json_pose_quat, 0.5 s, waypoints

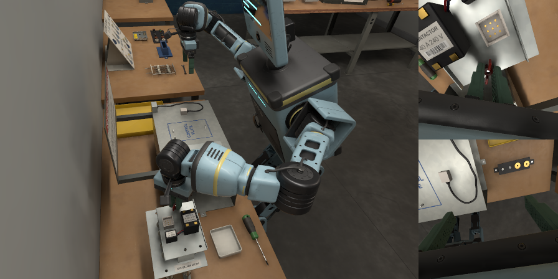R 364 -302 1142, -1 1 -100, 0 -100 -1, 110. L 539 319 997, 0 0 -100, 77 -64 0, 13. Base. Camera 618 822 1715, -24 -71 -66, -96 27 6
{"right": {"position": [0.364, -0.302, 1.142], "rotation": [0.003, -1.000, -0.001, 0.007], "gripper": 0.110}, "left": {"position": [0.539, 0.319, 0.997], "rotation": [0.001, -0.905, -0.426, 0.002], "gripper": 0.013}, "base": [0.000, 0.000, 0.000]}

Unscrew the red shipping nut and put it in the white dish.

{"right": {"position": [0.364, -0.301, 1.142]}, "left": {"position": [0.539, 0.320, 0.996], "rotation": [0.002, -0.508, -0.861, -0.001], "gripper": 0.000}}
